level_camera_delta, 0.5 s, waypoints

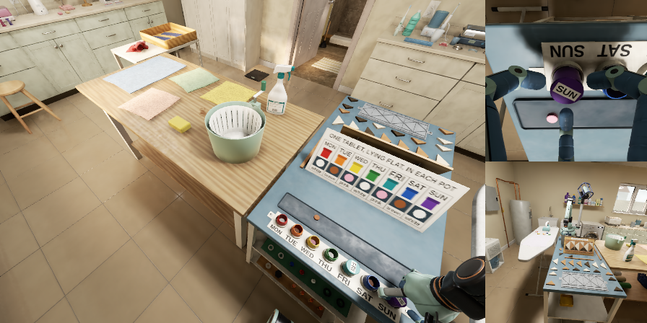R 422 625 33, 0 100 0, -35 0 94, 50, tips 0 -33 134, 29 17 134, -28 17 134. Base. Camera 665, 0 77 64, 100 0 0

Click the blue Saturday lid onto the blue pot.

R549436486499535501498t500502499i499500499m500499499 B500500500
